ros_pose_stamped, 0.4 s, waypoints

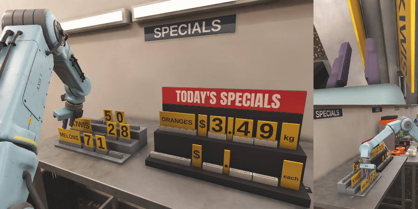R 522 453 112, 0 43 -90, 100 -1 0, 22. Base. Camera 30 -233 357, 87 44 -22, 44 -90 -3
pose: {position: {x: 0.5218, y: 0.4526, z: 0.1119}, orientation: {x: -0.692, y: -0.687, z: -0.157, w: 0.156}}
gripper: {position: 0.0220}
base: {forward: 0.0000, left: 0.0000, turn_left: 0.000}

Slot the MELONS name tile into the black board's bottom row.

pose: {position: {x: 0.5192, y: 0.4569, z: 0.0760}, orientation: {x: -0.691, y: -0.687, z: -0.159, w: 0.157}}
base: {forward: 0.0000, left: -0.0002, turn_left: 0.000}
